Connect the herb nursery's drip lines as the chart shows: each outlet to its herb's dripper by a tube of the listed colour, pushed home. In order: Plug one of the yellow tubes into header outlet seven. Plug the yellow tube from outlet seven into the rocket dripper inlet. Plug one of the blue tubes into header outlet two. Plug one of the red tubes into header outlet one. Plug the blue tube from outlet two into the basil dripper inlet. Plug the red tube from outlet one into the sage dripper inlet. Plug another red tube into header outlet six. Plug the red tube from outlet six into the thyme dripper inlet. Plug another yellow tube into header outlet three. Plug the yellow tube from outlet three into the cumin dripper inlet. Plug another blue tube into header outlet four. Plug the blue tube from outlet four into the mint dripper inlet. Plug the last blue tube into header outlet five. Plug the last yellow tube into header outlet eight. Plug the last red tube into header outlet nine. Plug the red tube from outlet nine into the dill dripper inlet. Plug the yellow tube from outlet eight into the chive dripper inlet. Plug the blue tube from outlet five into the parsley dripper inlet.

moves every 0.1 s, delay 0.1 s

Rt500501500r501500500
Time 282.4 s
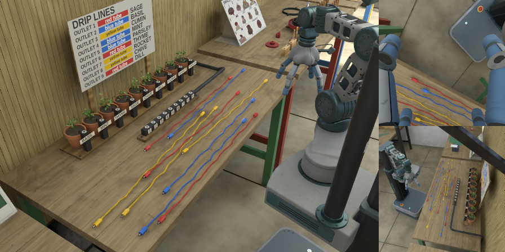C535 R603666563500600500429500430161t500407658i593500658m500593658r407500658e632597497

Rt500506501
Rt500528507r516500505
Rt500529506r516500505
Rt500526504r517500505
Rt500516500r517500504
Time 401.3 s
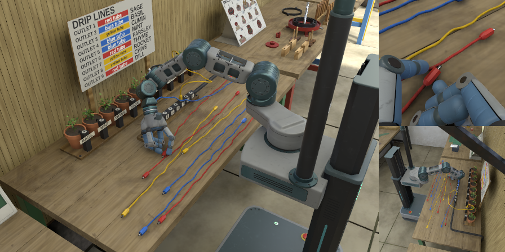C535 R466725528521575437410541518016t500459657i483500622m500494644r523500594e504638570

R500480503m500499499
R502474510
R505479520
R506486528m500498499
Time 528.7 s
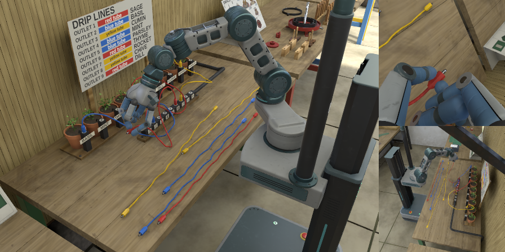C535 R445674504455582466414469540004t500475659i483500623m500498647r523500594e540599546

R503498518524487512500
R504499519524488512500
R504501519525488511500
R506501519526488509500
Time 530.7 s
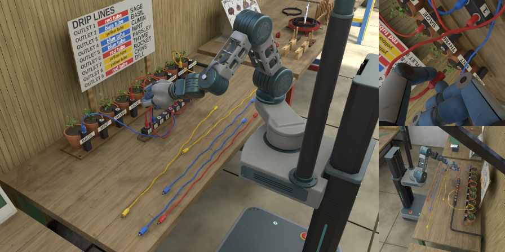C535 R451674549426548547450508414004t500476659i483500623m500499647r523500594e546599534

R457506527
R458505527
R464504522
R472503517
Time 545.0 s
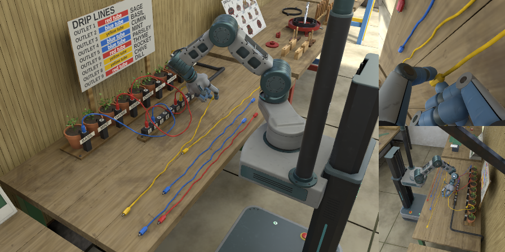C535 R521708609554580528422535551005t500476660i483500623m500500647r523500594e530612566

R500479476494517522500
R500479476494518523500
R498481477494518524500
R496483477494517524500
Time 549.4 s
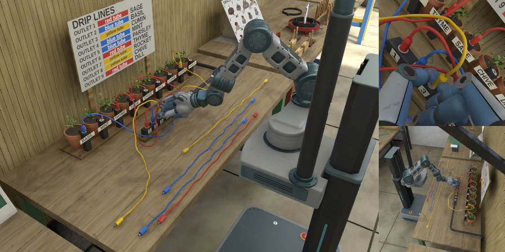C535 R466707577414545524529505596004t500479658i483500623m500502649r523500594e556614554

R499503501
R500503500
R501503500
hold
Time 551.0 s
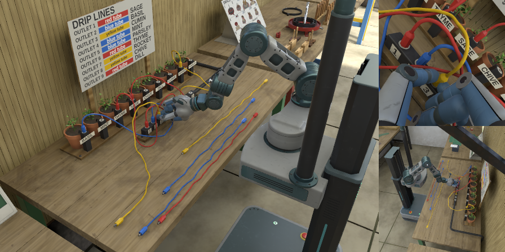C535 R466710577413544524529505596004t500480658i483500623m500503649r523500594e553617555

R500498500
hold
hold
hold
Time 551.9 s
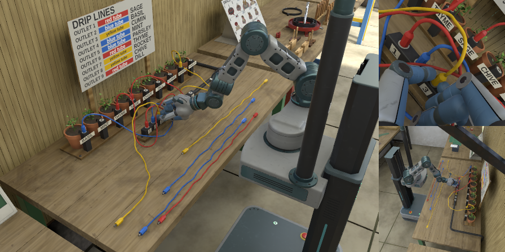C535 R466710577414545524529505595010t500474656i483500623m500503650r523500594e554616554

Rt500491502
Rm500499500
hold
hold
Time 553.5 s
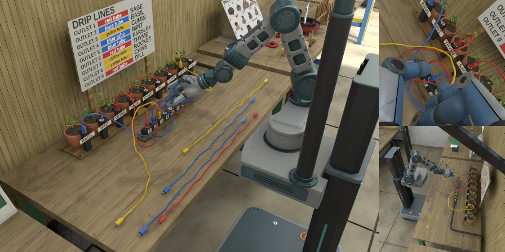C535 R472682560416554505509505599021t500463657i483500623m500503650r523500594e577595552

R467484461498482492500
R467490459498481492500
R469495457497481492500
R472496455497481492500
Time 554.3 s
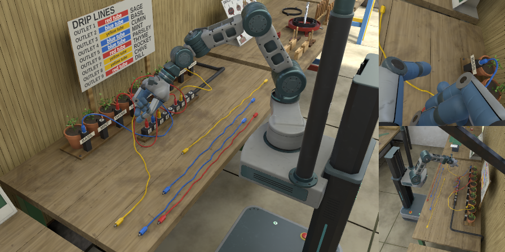C535 R449676522440571462460515590021t500463657i483500623m500503650r523500594e554599555

R485501449498482493500e457517493
R487503447498482493500
R489506447498483493500
R491509448498483492500
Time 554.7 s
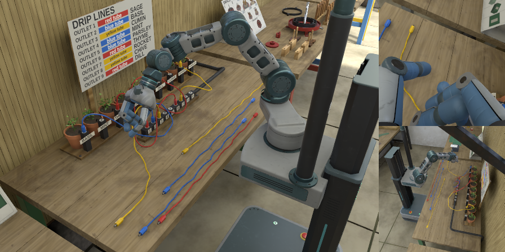C535 R443677500461575446440523576021t500463657i483500623m500503650r523500594e535606552

R494514449498484493500
R496520451497484493500
R499528454497486494500
R500534458498487495500
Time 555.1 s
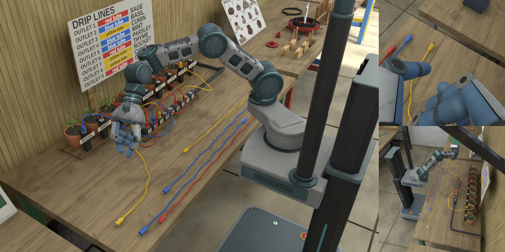C535 R441684478483576437427532560021t500463657i483500623m500503650r523500594e516614544

R502537461498488495500e465532478
R501539464498489495500
R501541471499491496500
R501540479499493498500
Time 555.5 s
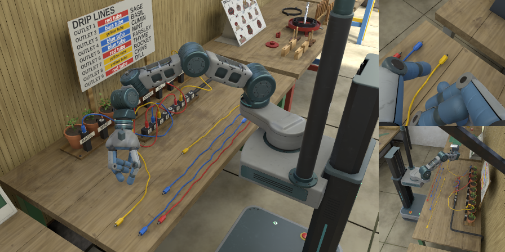C535 R442700462500575434420539546021t500463657i483500623m500503650r523500594e500626534

R501534489
R500526497
R500514500
hold
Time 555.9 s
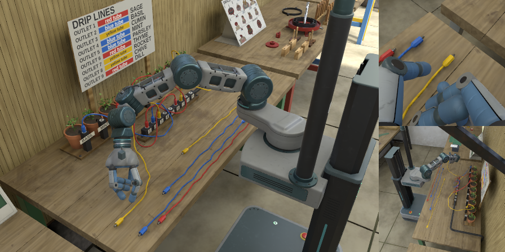C535 R443713458504575434419541542021t500463657i483500623m500503650r523500594e494635529

hold
hold
hold
Rt500496500m500490494
hold
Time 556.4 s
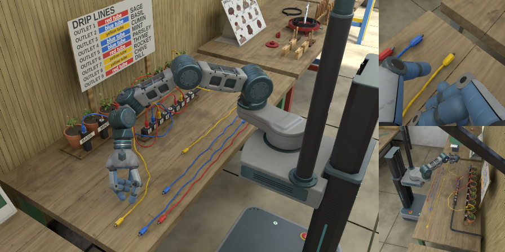C535 R443713458503575434419541542020t500463657i483500623m500503649r523500594e494635529

hold
hold
Rt500499500m500498498
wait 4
R494507488500503499500
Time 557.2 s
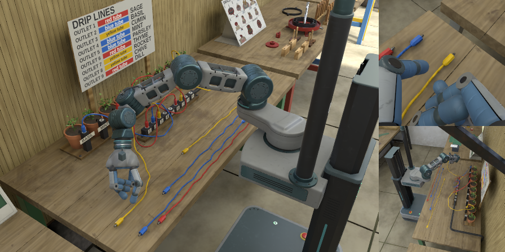C535 R443713458503575434419541542017t500459658i483500622m500495645r523500594e494635529

R488513476500505499500
R485517470500506500500e491516479
R487517474500506501500e495516482
R491519484500505501500
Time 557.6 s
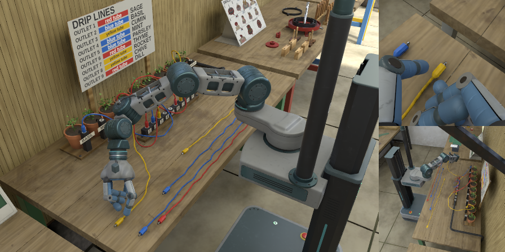C535 R438719448500575434422541547017t500459658i483500622m500495645r523500594e491639523

R496520493
R498513499
hold
Rm500498498
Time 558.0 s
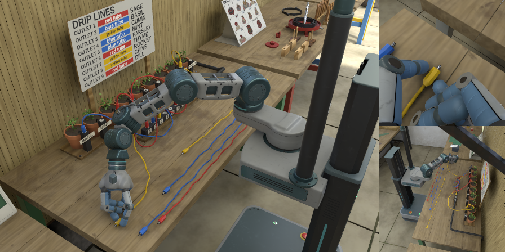C535 R436725445497575434423541549017t500459658i483500622m500494644r523500594e490644520

Rm500497498
Rm500496497
Rm500495497
Rm500494496
Rt500507503m500499500
Rm500497497
Rt500509502m500496497
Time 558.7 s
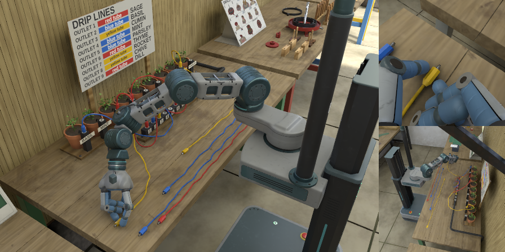C535 R436725445497575434423541549013t500462659i483500622m500494644r523500594e490644520

Rt500513499m500495496
Rt500514498m500495495
Rt500516497m500494494
hold
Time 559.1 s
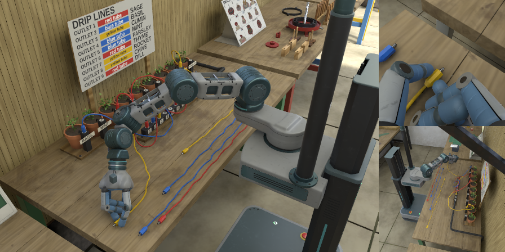C535 R437724445498574433423541549006t500469661i483500622m500494644r523500594e490644520

Rm500492493
Rm500491492
hold
hold
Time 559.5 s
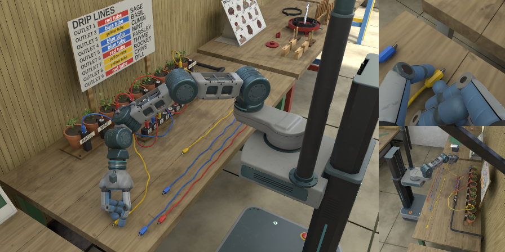C535 R437724445498574433423542549005t500470661i483500622m500494644r523500594e490644520

Rm500491493
R499498502t500512496
R499487502
R500473500m500491493
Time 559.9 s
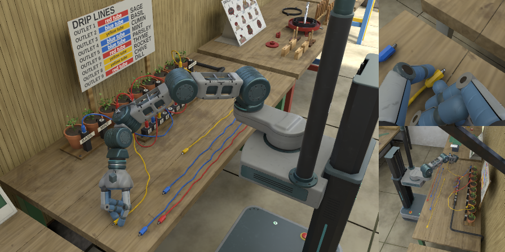C535 R436724446498575434424541549004t500471661i483500622m500495644r523500594e490644520

R500461499
R500467500m500491492
R500482501
Rm500490491
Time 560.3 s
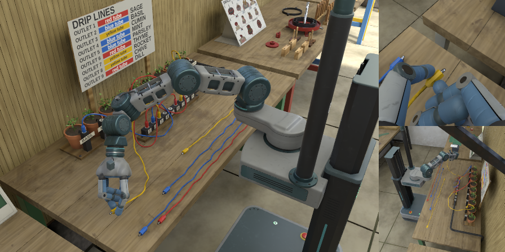C535 R436710446497575434423541550004t500471661i483500622m500495644r523500594e492636521

R500500500
hold
Rt500514495m500498499
Rt500522491m500496498
Rm500494496
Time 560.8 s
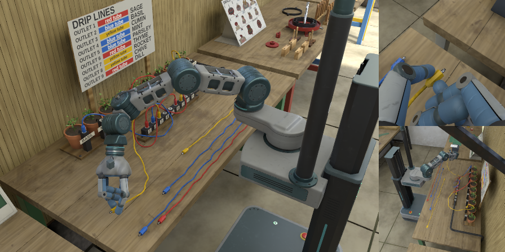C535 R436710446497575434423541550004t500472661i483500622m500495644r523500594e492635521

Rt500522490m500491494
Rm500490493
Rt500521490m500490492
hold
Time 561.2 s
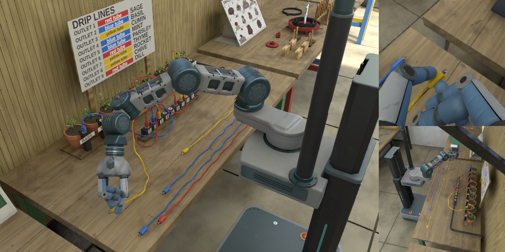C535 R436710445497575434423541549004t500475660i483500622m500498647r523500594e492635521

hold
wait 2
R507494511502498500500
R514488523504497501500e514488515
R521481535505495502500
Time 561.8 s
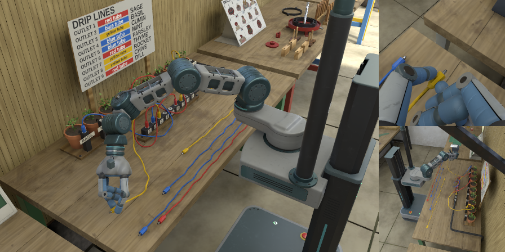C535 R437710447498576435423540549004t500476660i483500623m500499646r523500594e493634522

R526479540506494503500
R527478543507494503500
R528477544508493502500
R528477545508492502500
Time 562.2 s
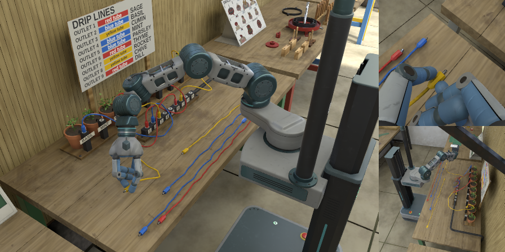C535 R447701463499581441418533547004t500476660i483500623m500499646r523500594e504624532

R527478545508492502500e529479522
R526479547509492503500e531481521
R525480548510491503500e530482519
R523481548511490503500e530483517
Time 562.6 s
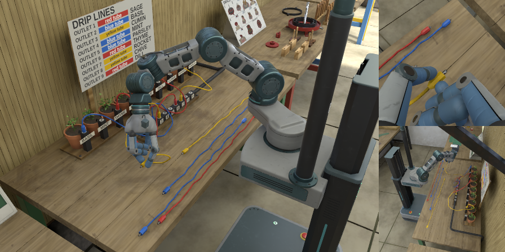C535 R458692483500587451412524541004t500476660i483500623m500499646r523500594e517615541

R522482548512490503500e530486515
R521483549512490504500
R521483550512489504500
R520484550512489504500
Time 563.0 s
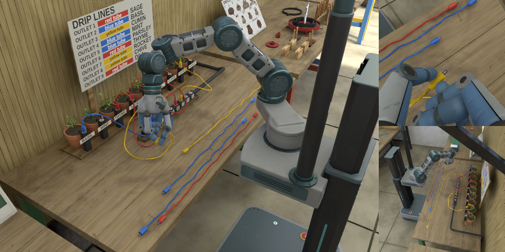C535 R467685503500594465406512531004t500477660i483500623m500500647r523500594e530608548

R520484550513489504500
R520485551513489505500
R520485551514489505500
R519486551514488505500
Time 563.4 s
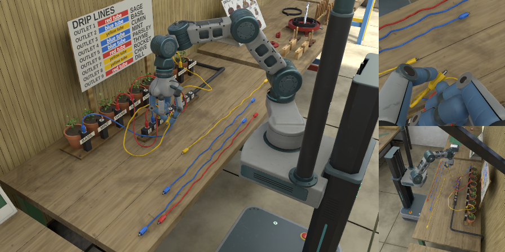C535 R476678525498598481401501517004t500477660i483500623m500500647r523500594e545603552

R519487551515488505500e537496493
R519489552516487505500
R519490552516487506500
R518493553517486506500
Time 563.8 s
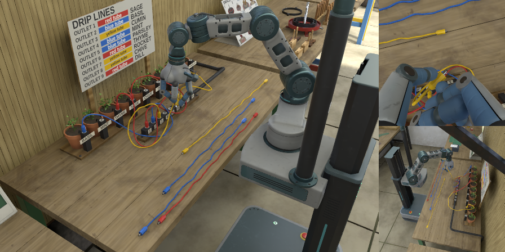C535 R484673547492600499400492499004t500477659i483500623m500500647r523500594e561601551

R519494554518486506500
R519494554519486507500
R518495554518486507500
R517496555518485507500
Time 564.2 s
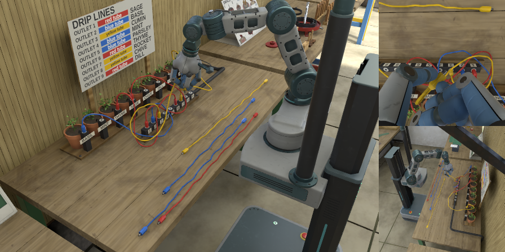C535 R491670570480596519404485476004t500478659i483500623m500500648r523500594e574595550

R515497555519485507500
R512498556519485507500e525499498
R508499556519484508500
R504501557520483508500
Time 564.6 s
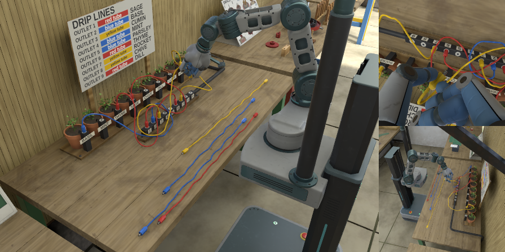C535 R497669593465586536414485452004t500478659i483500623m500500648r523500594e586593551

R500503557520483508500
R496504557520483509500
R492505556519483509500
R486508553518485508500
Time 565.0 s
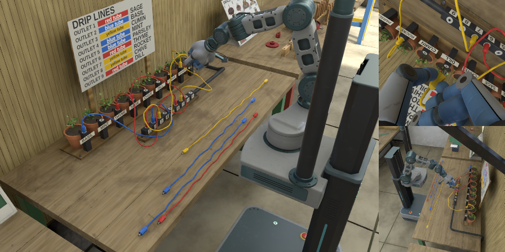C535 R496669617446570547430493429004t500478659i483500623m500501648r523500594e589594554

R478511549515487507500
R470513542512490506500e476525534
R467514536509493505500
R469512527507495504500
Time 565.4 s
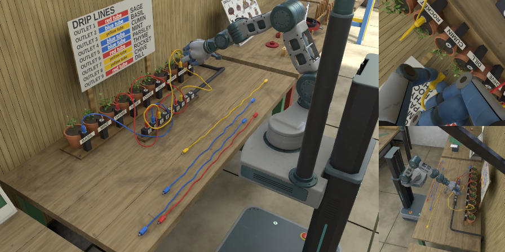C535 R487673637431554548445504417004t500478659i483500623m500501648r523500594e582602568

R475509520505496503500
R485505512
R494502504501499501500
hold
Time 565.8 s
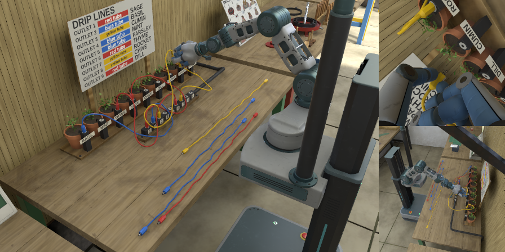C535 R477677646426548548449508414004t500478659i483500623m500501648r523500594e574609576

R500500500
hold
hold
hold
R495510503
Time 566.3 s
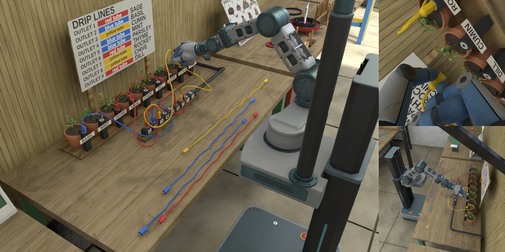C535 R477677646426548548450508414004t500478659i483500623m500501648r523500594e574609577

R490520506
R488526507
R490523507
R493514504
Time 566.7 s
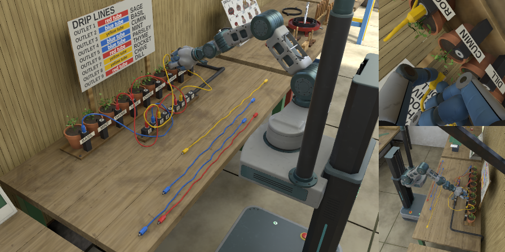C535 R473686648426548547450508414004t500478659i483500623m500501648r523500594e569613580

hold
hold
hold
hold
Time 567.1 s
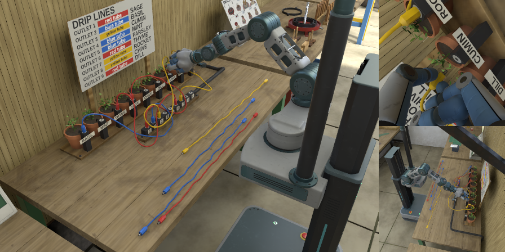C535 R472688649426548548450508414004t500478659i483500623m500501648r523500594e567616582

R501508500500500501500
R502515500499501501500
R502515501499501501500
R501509500
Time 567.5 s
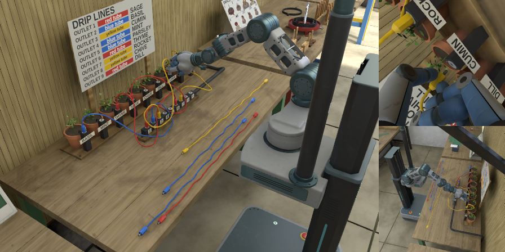C535 R472692649426547548449507414004t500478659i483500623m500501648r523500594e566617582

R500506500
R500505500
R500504500
R500503500
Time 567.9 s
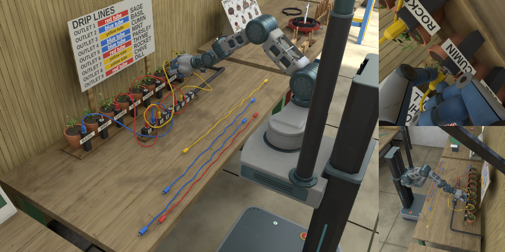C535 R472694649426547548449506414004t500478659i483500623m500501648r523500594e565619583

R500503500
R500503500
hold
hold
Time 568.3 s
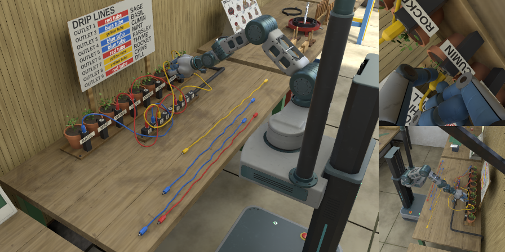C535 R472695649426547548449506414004t500479659i483500623m500501648r523500594e565619584

hold
R500505500e502506499
R500508500e500508500
R501511500e498507502
R500513500e498505502
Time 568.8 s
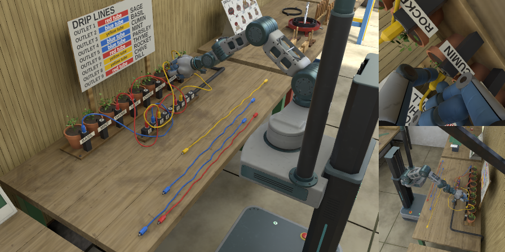C535 R472695649426546548449506414004t500479659i483500623m500501648r523500594e565621583

R501512500e498505502
Re499502501
R500503500
R500499500
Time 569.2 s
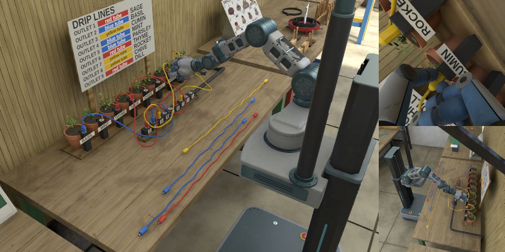C535 R472697649425546548449507414004t500479659i483500623m500501648r523500594e565622584

hold
R500499500
hold
hold
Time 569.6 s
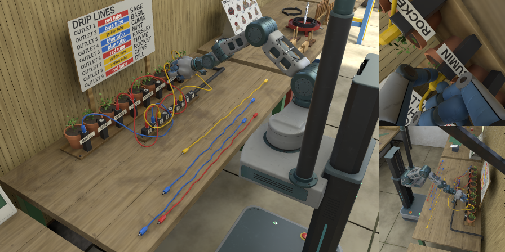C535 R473697649426547548449506414004t500479659i483500623m500501649r523500594e565621584

Rt500493498m500499500
Rm500500499
Rt500493498m500501500
Rt500493497
Rt500488500m500500501
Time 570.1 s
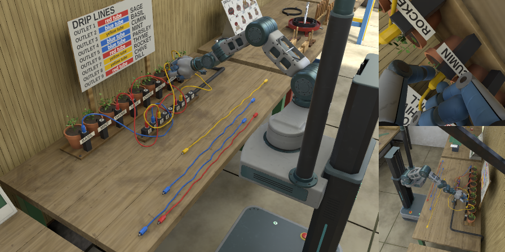C535 R473697649426547548449506414011t500472657i483500623m500502648r523500594e565621583

Rt500485502
hold
hold
hold
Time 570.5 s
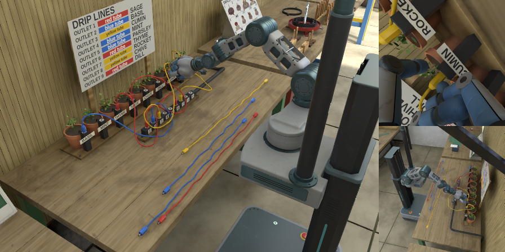C535 R473697649426547548449506414026t500457658i483500623m500502649r523500594e565621583

Rt500499500
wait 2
R506498496
R513496492
R521492486t500501500
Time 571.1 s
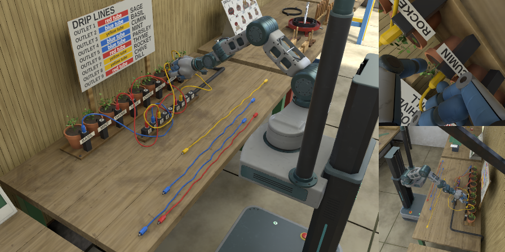C535 R474696648426547548449506414027t500456658i483500623m500502649r523500594e566620583

R527489482t500502500
R533483478
R537478476t500502500
R538474475m500500499
